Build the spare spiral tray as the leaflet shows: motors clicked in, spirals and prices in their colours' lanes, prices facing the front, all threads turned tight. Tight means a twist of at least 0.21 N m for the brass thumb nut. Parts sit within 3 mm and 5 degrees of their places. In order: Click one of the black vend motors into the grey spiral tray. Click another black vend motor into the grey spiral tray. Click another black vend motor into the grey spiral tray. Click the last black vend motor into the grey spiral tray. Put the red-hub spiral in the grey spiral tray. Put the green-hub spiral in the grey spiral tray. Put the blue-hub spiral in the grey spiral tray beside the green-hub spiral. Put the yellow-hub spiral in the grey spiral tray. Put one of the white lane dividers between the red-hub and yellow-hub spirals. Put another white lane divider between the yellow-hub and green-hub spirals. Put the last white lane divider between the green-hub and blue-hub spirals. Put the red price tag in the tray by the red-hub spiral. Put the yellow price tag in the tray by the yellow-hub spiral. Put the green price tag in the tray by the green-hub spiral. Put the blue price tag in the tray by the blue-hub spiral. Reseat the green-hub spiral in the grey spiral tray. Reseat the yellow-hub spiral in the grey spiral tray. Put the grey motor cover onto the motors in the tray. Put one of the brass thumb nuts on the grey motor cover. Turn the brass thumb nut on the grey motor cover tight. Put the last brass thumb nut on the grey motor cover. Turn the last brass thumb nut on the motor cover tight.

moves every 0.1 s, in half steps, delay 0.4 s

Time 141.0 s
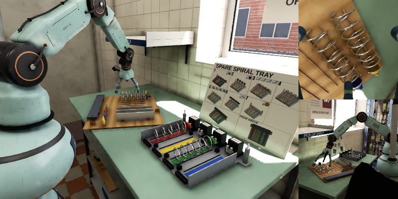C521 R462589543495592538581482556142t500421647i569540646m432540647e441477456

R500510504
R500510504
R500510504
R501508503
hold
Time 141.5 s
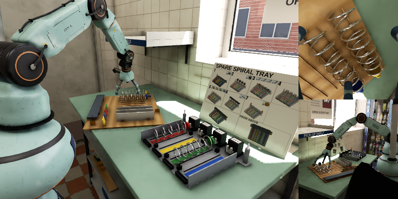C521 R462593545496592539581481555142t500421647i569540646m432540647e441479457

R500502500
hold
R500500500498500499500
hold
hold
Rt500502500m504497501
